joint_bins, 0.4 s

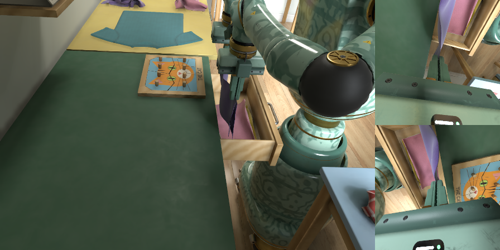R joints 92 17 -89 116 117 -112 48, 379 -17 893, 2 1 -100, 100 -5 2, 2. L joints 90 43 -88 128 117 -111 29, 386 150 891, 0 1 -100, -100 3 0, 2. Torso joints 266. Base. Camera 577 760 1307, -9 -76 -65, -100 7 5

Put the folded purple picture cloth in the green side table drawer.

123 155 126 151 120 131 123 10 127 101 121 119 121 131 145 10 128 128 128 128
